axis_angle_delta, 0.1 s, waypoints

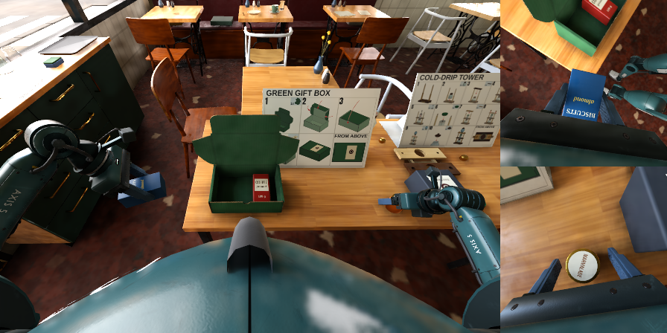R 444 -499 28, 48 -1 -87, -1 -100 0, 88. L 392 265 195, 13 -39 -91, -94 -35 1, 53. Base. Head 0 50. Camera 106 0 618, 64 0 -77, 0 -100 0

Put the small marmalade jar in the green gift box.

right position: -0.1 -0.1 0.1; rotation: -0.78 0.01 0.63 0.5; gripper: 4.8
left position: 0.0 0.1 0.0; gripper: 4.3
base: 0.0 0.0 0.0
head: 0.5 -0.1
